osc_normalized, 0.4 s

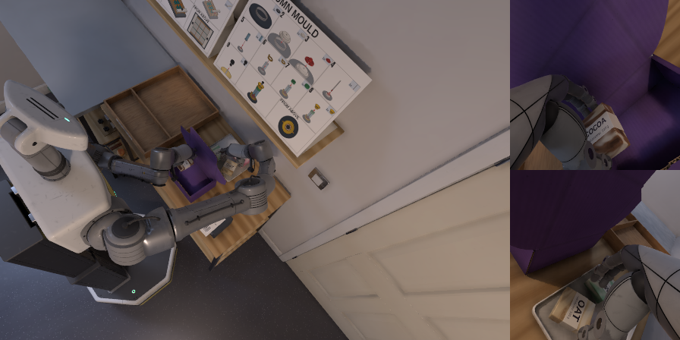R 637 -79 89, 0 0 -100, -41 91 0, 69, tips 12 8 134, 26 94 136, 6 94 135, -11 43 72. L 447 39 125, 1 20 -98, -100 2 -1, 65, tips 12 -10 134, 26 -91 135, 7 -91 136, -11 -47 60. Base. Camera 127 -466 1400, 39 20 -90, 75 -64 19

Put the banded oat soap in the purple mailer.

[-0.001, 0.006, -0.001, 0.000, 0.000, 0.000, -0.35, 0.000, 0.000, 0.000, 0.000, 0.000, 0.000, 0.000, 0.000, 0.000, 0.000, 0.000, 0.000, 0.000, -0.015, -0.002, 0.006, 0.008, 0.013, 0.03, 0.000, 0.000, 0.000, 0.000, 0.000, 0.000, 0.000, 0.000, 0.000, 0.000, 0.000, 0.000, 0.000, 0.000, 0.000]
